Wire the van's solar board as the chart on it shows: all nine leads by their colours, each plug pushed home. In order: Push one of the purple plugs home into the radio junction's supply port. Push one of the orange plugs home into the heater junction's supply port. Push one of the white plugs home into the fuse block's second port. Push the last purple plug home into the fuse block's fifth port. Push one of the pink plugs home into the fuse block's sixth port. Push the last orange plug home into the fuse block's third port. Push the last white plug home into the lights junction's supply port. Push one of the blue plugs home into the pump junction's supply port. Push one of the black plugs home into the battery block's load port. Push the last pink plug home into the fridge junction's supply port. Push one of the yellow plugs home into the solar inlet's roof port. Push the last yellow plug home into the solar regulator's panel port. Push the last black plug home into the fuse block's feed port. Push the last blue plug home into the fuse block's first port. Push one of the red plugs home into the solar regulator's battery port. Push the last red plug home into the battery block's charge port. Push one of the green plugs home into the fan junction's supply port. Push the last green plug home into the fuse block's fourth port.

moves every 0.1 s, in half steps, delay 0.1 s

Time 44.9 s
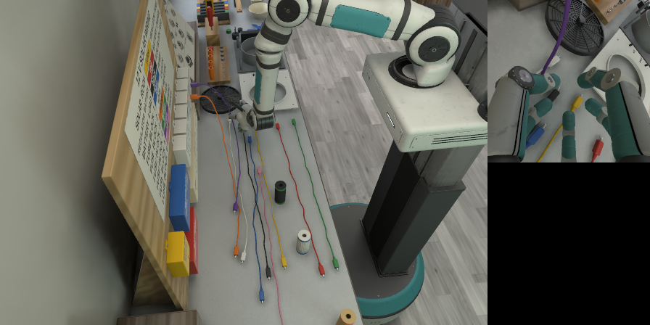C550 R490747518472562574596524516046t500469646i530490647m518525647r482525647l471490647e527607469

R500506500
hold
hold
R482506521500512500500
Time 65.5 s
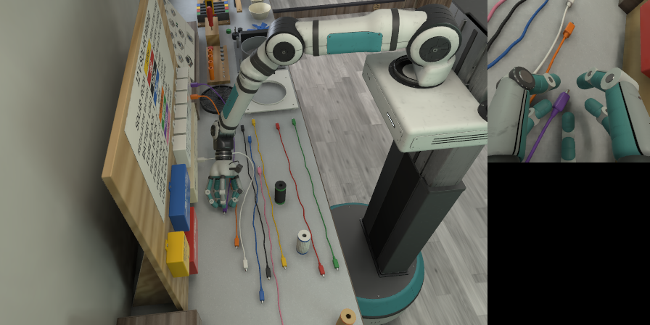C550 R474759425499561421405525521047t500469647i529490646m518525646r480526645l469490645e525633467

R507458507r500500501l498499501
R516458519r503498501l503500501
R526466530r503497501l505500501
R529476535
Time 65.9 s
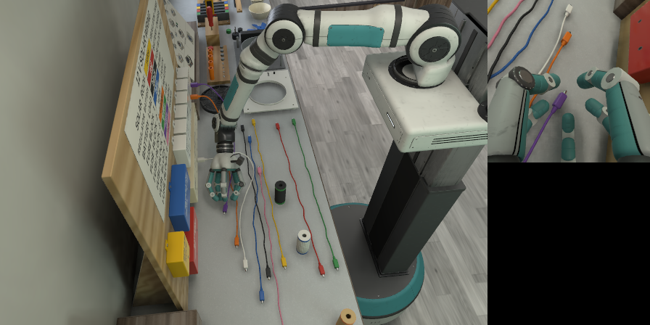C550 R476752428499561421405525521048t500469647i529490646m518525646r480527646l467490646e525625468

R526482530r502498500l503501500
R514488519r501499500
R506496504500500500500
hold
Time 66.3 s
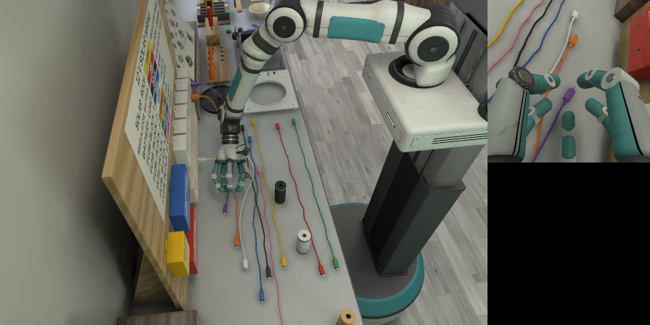C550 R480749433499561421405525521046t500469647i529490646m518525646r482525647l470490647e526619473

R502498500
R500500498
R489510483500508500500
R479524468500516500500
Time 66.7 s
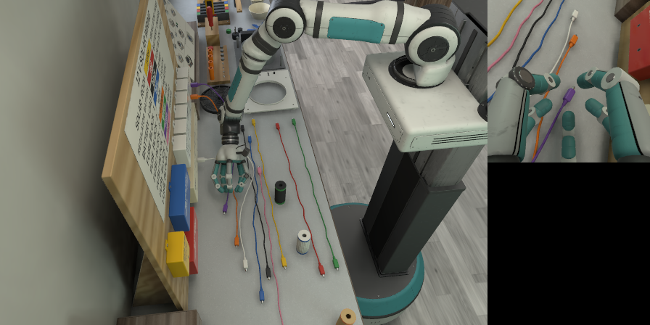C550 R479749432498561421406525522046t500469647i529490646m518525646r482525647l470491647e526620472

R475534462500518500500
R477536466500516502500
R488534479500510502500
R497528492t500502500i499501500m499499500r501499500l502500500
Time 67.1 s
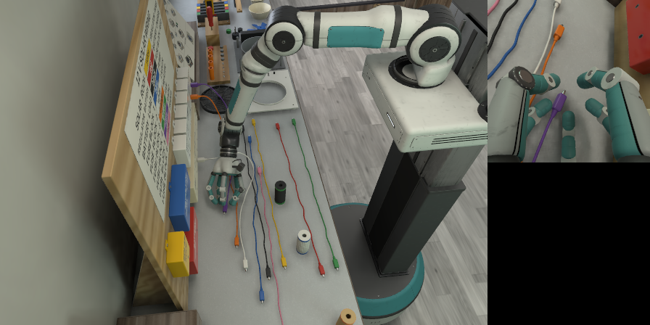C550 R474757424489561422409525533046t500469647i529490646m518525646r482525647l470491647e525626467

R502518498t500505500i496502500m497496500r503496500l505501500
Rt500505500
R502502498t500505500i496501500m497496500r502496500l504502500
R502502498t500505500i496501500m497496500r502496500l504502500
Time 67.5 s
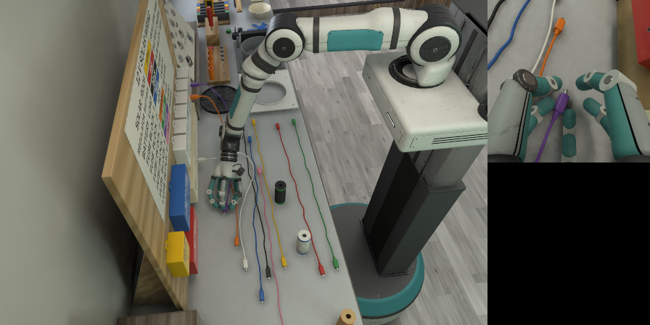C550 R473760424488561422409524534037t500474647i526492646m516522646r485522647l475491647e525630466

R502502500t500505500i496501500m497496500r502496500l504502500
R502502502t500505500i496501500m497496500r502496500l504502500
Rt500505500i496501500m497496500r499500500l500501500
R502500500t500505500i496501500m497496500
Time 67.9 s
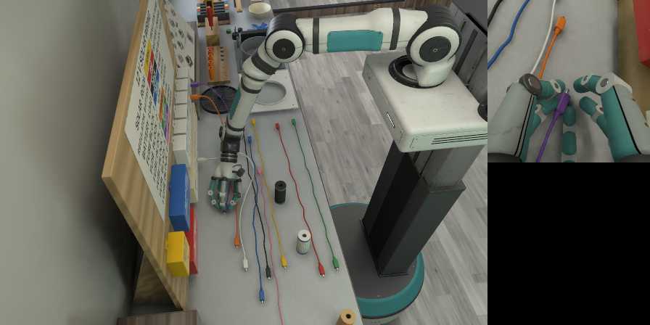C550 R473761424488561422409524534026t500480647i522493646m513518647r488518647l480492647e525631466

Rt500505500i496502500m497496500l498501500
R502498500t500499500i498501500m499499500r501497500l503503500
R502492500r501496501
R502486500m501501500l504503500
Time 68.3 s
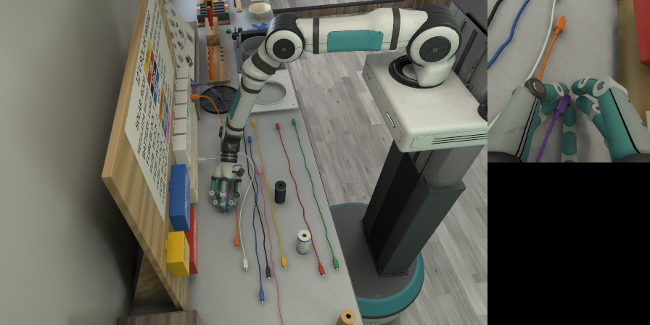C550 R474761424488561422409524534022t500483647i518494646m510514647r488518647l480492647e525631466

R502476500r501495500l503503500
R502464500r501495499l503504499
R502450500r500494498
R502442500l503505498
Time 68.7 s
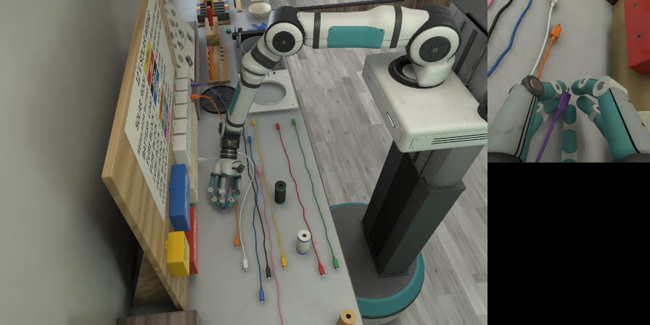C550 R473755424487561422409524534023t500481647i518494646m511515647r489517648l481492648e525626466

R502436502
R502438502r500494498l504505498
R502460500r499494497l504505497
R500486500l504506497
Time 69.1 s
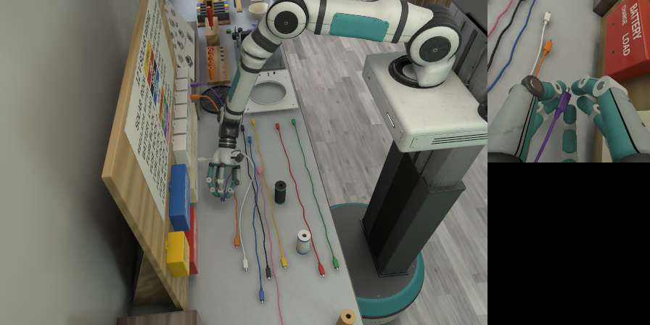C550 R473742424487561422409524534022t500481647i518494646m511515647r490517648l482492648e525613466

Rr499493497
hold
R504498500l503507497
Rr498492497
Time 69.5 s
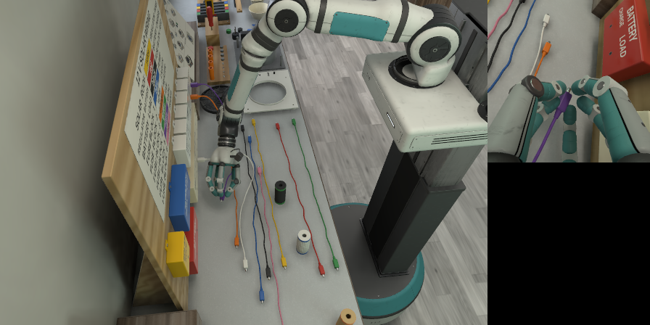C550 R473742424488561422409524534022t500481647i518494646m511515647r490517647l482492647e526612466

hold
Rl502508498
hold
Rr498491498
